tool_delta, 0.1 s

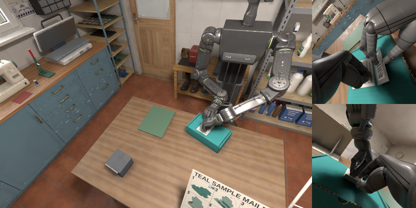R 280 877 673, -35 75 -56, -59 -64 -49, 8, tips 13 25 104, 17 44 105, 4 47 105, -11 45 102, -23 46 92. L 257 897 628, 4 100 -2, 92 -5 -38, 0, tips 10 -34 101, 19 -38 104, 3 -40 104, -10 -42 102, -23 -44 92. Base. Camera 1832, -6 71 70, 100 9 0

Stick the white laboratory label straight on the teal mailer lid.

R500500500500500500518t499490500i500510500m500508501r500512500l499511500 L502502505500501500500t501499500i501497501m500500501l500500500 B500500500
